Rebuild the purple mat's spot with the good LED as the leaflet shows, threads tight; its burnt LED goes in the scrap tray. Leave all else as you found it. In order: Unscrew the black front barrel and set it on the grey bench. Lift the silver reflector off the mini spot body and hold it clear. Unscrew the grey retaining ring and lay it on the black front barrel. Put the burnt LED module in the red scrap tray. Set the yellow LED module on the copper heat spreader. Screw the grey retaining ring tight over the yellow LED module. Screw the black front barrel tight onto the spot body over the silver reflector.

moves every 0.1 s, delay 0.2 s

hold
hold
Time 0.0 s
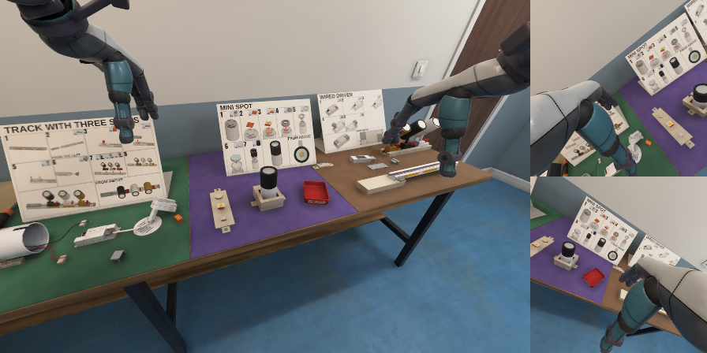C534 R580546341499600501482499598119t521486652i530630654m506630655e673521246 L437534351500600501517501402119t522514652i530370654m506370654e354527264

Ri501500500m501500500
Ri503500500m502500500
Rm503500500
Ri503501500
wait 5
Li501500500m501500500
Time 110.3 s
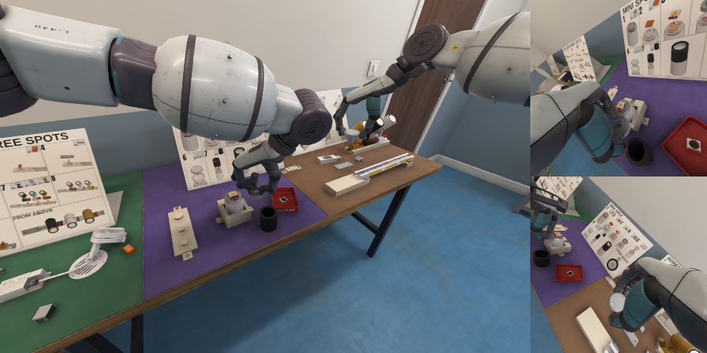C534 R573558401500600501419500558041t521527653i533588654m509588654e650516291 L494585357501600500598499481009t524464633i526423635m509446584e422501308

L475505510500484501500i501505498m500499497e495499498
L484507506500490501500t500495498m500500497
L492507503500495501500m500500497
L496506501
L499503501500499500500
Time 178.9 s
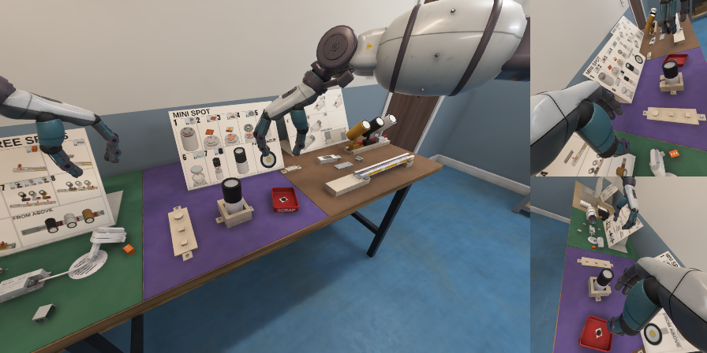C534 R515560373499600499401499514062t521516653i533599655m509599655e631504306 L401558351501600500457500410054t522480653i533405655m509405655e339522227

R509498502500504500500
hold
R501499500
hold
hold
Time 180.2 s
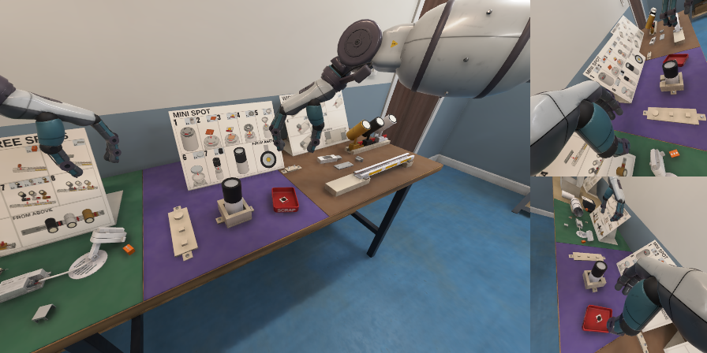C534 R523558375500600500403500526062t521516653i533599655m509599655e638507301 L401558351500600500457500410054t522480653i533405655m509405655e339522227

done
